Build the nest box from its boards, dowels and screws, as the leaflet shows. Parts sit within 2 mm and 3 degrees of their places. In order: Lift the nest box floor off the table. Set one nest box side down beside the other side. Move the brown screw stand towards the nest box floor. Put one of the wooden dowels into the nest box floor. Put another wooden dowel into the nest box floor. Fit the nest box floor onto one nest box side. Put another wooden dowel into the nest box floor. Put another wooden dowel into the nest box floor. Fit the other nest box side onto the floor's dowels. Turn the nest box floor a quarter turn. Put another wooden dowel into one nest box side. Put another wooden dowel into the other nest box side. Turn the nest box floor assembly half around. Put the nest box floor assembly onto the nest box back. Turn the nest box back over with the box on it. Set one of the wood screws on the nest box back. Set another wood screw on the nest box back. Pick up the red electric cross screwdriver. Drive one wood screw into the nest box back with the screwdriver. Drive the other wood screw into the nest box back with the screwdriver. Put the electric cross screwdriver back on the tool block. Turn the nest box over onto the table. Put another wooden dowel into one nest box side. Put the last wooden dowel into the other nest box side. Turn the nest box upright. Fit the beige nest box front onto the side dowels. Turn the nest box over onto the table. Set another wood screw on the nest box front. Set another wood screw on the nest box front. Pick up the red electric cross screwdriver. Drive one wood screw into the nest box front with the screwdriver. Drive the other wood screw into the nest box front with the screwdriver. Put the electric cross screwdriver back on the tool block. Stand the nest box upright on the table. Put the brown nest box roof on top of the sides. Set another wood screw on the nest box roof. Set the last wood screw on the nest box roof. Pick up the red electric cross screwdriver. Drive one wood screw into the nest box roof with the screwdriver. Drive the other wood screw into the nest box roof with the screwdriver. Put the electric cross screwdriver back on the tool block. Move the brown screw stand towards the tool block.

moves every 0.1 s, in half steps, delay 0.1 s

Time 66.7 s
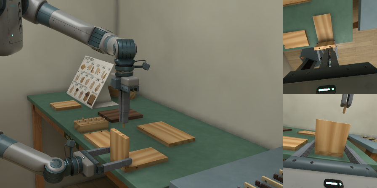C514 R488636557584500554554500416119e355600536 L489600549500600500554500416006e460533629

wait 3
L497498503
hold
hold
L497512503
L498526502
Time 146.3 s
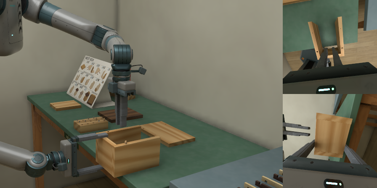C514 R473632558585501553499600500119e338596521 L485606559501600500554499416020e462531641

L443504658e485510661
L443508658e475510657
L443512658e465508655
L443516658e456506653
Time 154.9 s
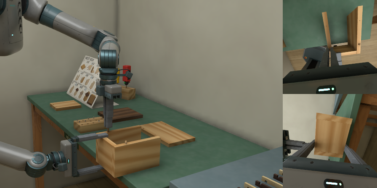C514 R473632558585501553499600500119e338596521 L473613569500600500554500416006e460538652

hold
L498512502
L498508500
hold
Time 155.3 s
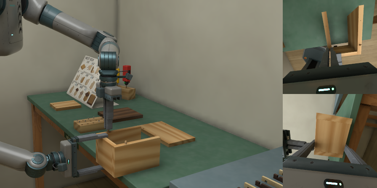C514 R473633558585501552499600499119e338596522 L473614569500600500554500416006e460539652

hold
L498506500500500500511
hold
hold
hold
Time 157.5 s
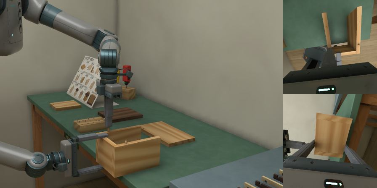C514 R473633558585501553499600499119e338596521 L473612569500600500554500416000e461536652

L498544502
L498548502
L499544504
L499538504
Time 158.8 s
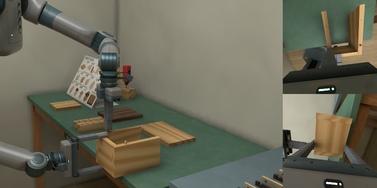C514 R473633558585501552499600500119e338596521 L474614569499600500552500415000e460538652

L490442502500538498500e519454504
R496494501 L486442503500552500531
L482440502500564500500
L480438504500574500520
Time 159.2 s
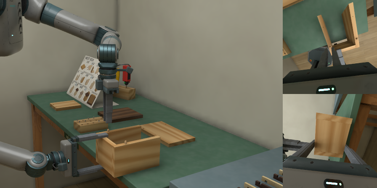C514 R473632558585501553499600500119e338596521 L472605569500600500529500404031e463531653

L479438505500578500500
L477440505500582500500
L474442504500582500500
L474446504500582500500e513450503
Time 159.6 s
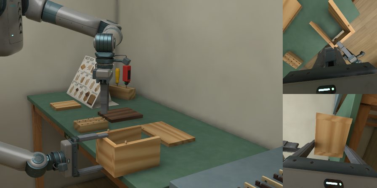C514 R473632558585501553499600500119e338596521 L469596569500600500491500400036e465525654

L474450504500582500500e511454504
L477456505500582500500e510454500
L477466505500582502500
L479476505500580500500
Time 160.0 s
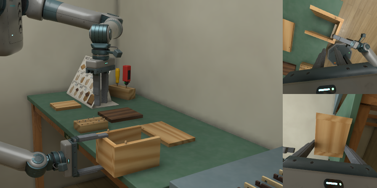C514 R473632558585501553499600500119e338596521 L465588570500600500442500418036e467516655

L480490504500572500500
R498490502 L486500503500560500500
R498468502 L490504502500540500500
R498442500503500497500e488492464
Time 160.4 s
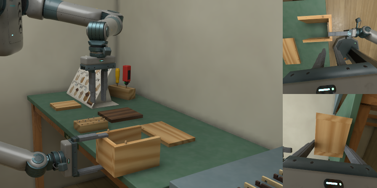C514 R473632558585501552498600500119e338596521 L463587570500600500417500444036e468514655

R498426500511500502500e486488446
R498422500522498507500e490486435
R498432500539498520500e499486431
R502440500556498529500e509486428
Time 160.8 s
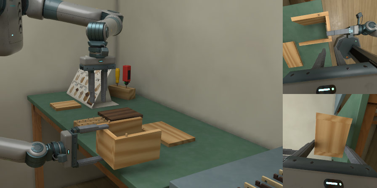C514 R473621557585502552492599510119e335594510 L463587570500600500415500447036e468514655

R503450497567498536500e515486427 L498500502
R505456495572498539500e520486432
R507460492573498541500e523486436
R506464490573498541500e524486441
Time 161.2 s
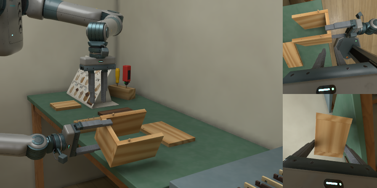C514 R474614556585502553469583546119e338591496 L463587570500600500415500447036e468514655

R508468490573500541500e523488454
R508472488573500541500e519492465
R510474488573500541500e515494476
R511478485573498541500e515496482
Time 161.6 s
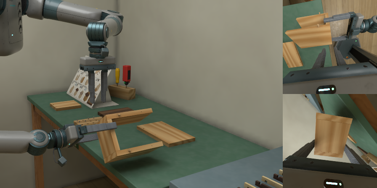C514 R476610554584502554452548573119e342588487 L463587570500600500416500447036e468514655

R513480483573500541500e514498489
R513484483573500541500e511500495
R513488483573500541500e509504502
R513492483573500541500e509504502
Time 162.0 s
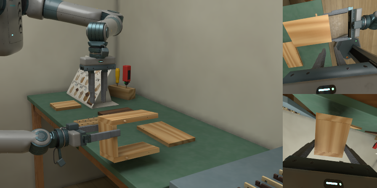C514 R478608552584501555445508583119e344587484 L463587570500600500416500447036e468514655

R513498483573500543500e508506507
R511502483573502543500e507508511
R511504483573502543500e505508513
R511506485573502543500e504512520
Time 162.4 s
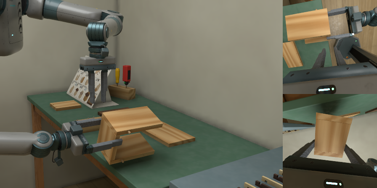C514 R480609549583501555449461577119e346587483 L463587570500600500416500446036e468514655

R509510486573500543500e507512521
R508514488573500543500e505512523
R506518490575500543500e506514525
R507522492575500545500e503516532
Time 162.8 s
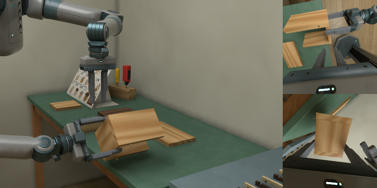C514 R482612546583500555467419549119e347589486 L463587570500600500416500447036e468514655

R505524495574500545500e505516532
R503526497571500542500e508512525
R502528498561502536500e508512525
R500528500549502528500e506514529
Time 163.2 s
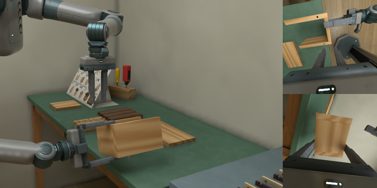C514 R483616545583499555488402517119e347590488 L463587570500600500416500446036e468514655

R500518500533500517500e503512524
R498508502e503508516
Re502504510
R498496502e502504508
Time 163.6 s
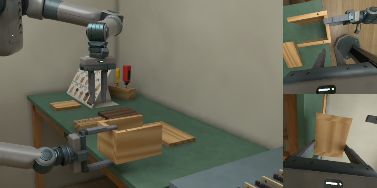C514 R483620545584499555499400500119e348592491 L463587570500600500416500446036e468514655

Re502502508
Re502504508
Re502502508
Re502504508
Re502502508
Re502504508 L504496491
Re502502508 L516490470
Re501504506 L532504442
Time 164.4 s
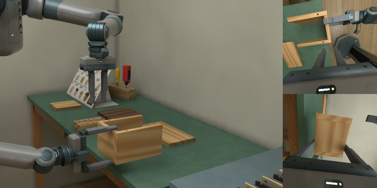C514 R483620545584499555499400500119e348591491 L463587570500600500416500446036e468514654

Re501502506 L547534416
R498494500504500499500e501504506 L551568409
Re502502508 L547592418
Re500504508 L535598443498498498500
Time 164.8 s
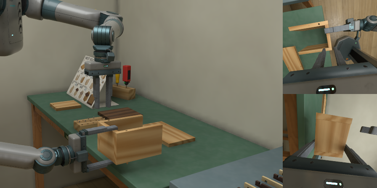C514 R483620545584499555499400500119e348591491 L471593556499600500416499447036e466518639

Re502504508 L518596469
Re502504508 L508588490
Re502504508 L500584500
Re502502508 L498576502
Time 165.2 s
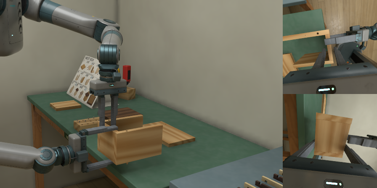C514 R483620545584499555499400500119e348591491 L474609551499600500416499446036e463527634

Re502504508 L498564502
Re502504508 L498546500
Re502504508
Re502502508
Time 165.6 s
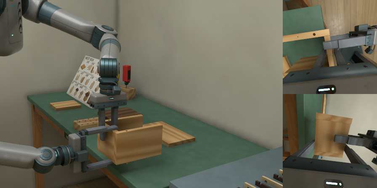C514 R483620545584499555499400500119e348592491 L474619551500600499416499446036e461532633

Re502502508
Re502502508 L498498502500500498464
Re501504506
Re501504506
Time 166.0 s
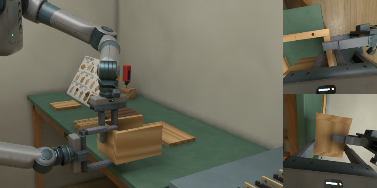C514 R483620545584499555499400500119e348591492 L474620551500600499416500446021e461532633

Re501504506
Re501502506
Re501502506
Re501502506
Re501502506
Re501502506
Re501502506
Re501502506
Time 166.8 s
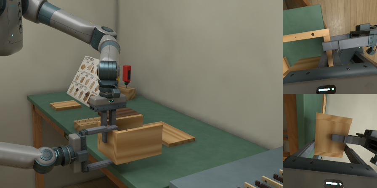C514 R483620545584499555499400500119e348592492 L474620551500600499416499446018e461532633

Re501502506
R498496502500500500510e501502506
Re501502506
hold
R496500501
R492500500
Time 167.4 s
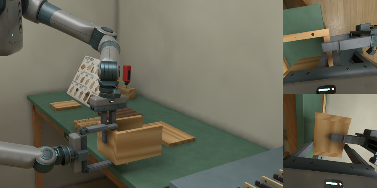C514 R483619545584499555499400500128e348592492 L474621551499600499416499446018e461532633

R475500487
R453498472
R434496453
R430490436
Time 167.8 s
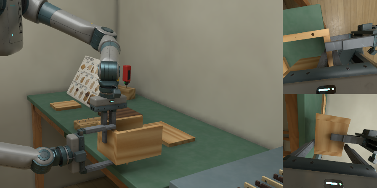C514 R479620542584499555499400500128e342590491 L474620551499600499416499446018e461532633

R446478416
R470466394 L499492504502502498500
R490456379 L502478516502514498500
R501452373 L508462535502526498500
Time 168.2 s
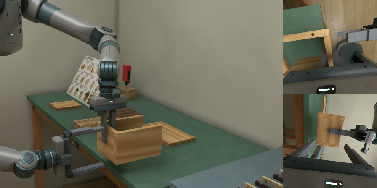C514 R471616528584499555499400500128e336583482 L474620551499600499416499446018e461532634

R504450372 L517448568502540498500
R505448376 L525440603502550498500
R506452388 L532444634502558498500e523446622
R504458407 L536452654502560498500e516446638
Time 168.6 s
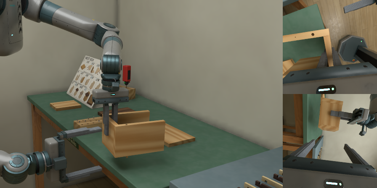C514 R472609507584499555499400500128e337576470 L477613562499600499406499467018e465525648

R501472438 L538462662502560498500e507446642
R501484467 L539470666502558498500e496454640
L539476666502558498500e486456640
L539480667502556498500e477462636
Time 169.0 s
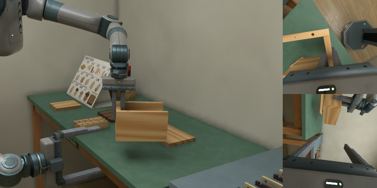C514 R473605497584499555499400500128e337573466 L484608587499600499400499501018e465518671

L537486668502556498500e470464632
L539488667502556498500e464468625
L539492667499558496500e457470622
L541496667499558496500e453478613
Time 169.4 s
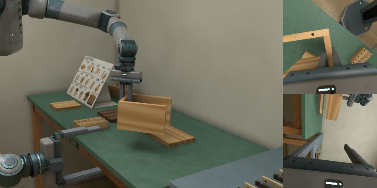C514 R473605497584499555499400500128e337573466 L489606611499600500404499529018e461513687

L541502667501558496500e450482605
L541510665501558494500e449484595
L537518656501558494500
L533526638499558496500
